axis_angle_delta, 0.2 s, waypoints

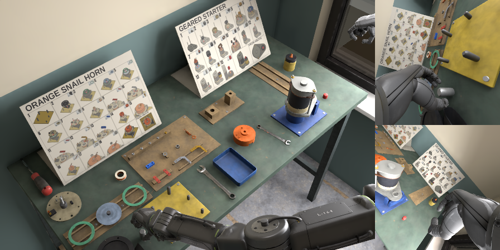R 533 -369 273, 0 0 -100, 97 26 0, 9, tips 15 24 91, 15 55 92, 6 36 62, -9 33 55, -19 34 49. L 562 585 41, 14 38 -92, -94 35 0, 36, tips 13 -15 105, 20 -64 105, 6 -64 106, -8 -34 55, -18 -32 50. Base. Camera 23 863 1164, 51 -43 -74, -66 -76 -1

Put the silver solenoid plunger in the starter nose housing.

right position: 0.0 0.0 0.0; gripper: 0.9; thumb: 0.0 0.0 0.0; index: 0.0 0.0 0.0; middle: 0.0 0.0 0.0; ring: 0.0 0.0 -0.1; little: 0.0 0.0 0.0
left position: 0.0 0.0 -0.4; gripper: 3.6; thumb: 0.0 0.0 0.0; ring: 0.0 0.0 0.0; little: 0.0 0.0 -0.1
base: 0.0 0.0 0.0
